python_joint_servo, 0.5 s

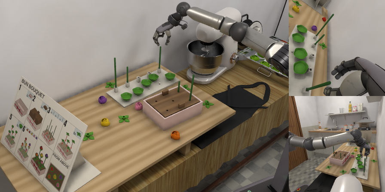R joints 138 92 59 45 -87 -68 -27, 356 -698 313, -1 1 -100, 92 -38 -1, 28, tips 13 19 105, 20 59 105, 5 60 105, -8 34 56. Torso joints 701. Base. Camera 1140 714 1167, -35 -72 -59, -91 42 2
arm.servo_j([2.417, 1.609, 1.025, 0.786, -1.522, -1.188, -0.471])
arm.gripper.move(0.028)
arm.move_thumb(0.013, 0.019, 0.105)
arm.move_index(0.020, 0.059, 0.105)
arm.move_middle(0.005, 0.060, 0.105)
arm.move_ring(-0.008, 0.034, 0.056)
torso.move(0.701)
base.move(0.000, 0.000, 0.000)

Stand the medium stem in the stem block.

arm.servo_j([2.386, 1.573, 0.978, 0.715, -1.436, -1.146, -0.524])
arm.gripper.move(0.026)
arm.move_thumb(0.013, 0.022, 0.105)
arm.move_index(0.020, 0.057, 0.105)
arm.move_middle(0.005, 0.058, 0.105)
